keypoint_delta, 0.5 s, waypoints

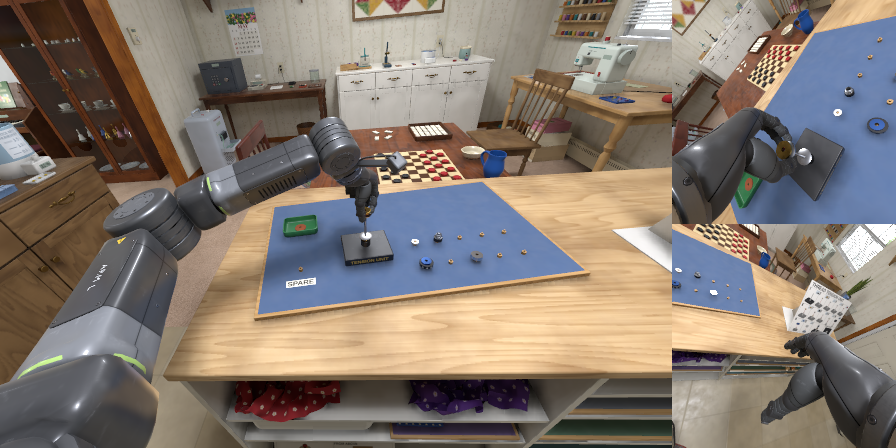R 410 191 65, 0 100 0, 52 0 86, 96, tips 15 -12 123, 21 106 124, 4 106 125, -13 107 122, -28 104 102. L 40 355 516, 0 100 0, -41 0 -91, 24, tips 15 -27 124, 24 -65 125, 6 -67 125, -10 -42 56, -22 -41 51. Base. Head 31 29. Camera 491, -5 60 80, 100 8 0

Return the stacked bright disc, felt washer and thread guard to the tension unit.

L502507500505499513494499487t500490498i499504499m500505499r500500500l500500500 B500500500
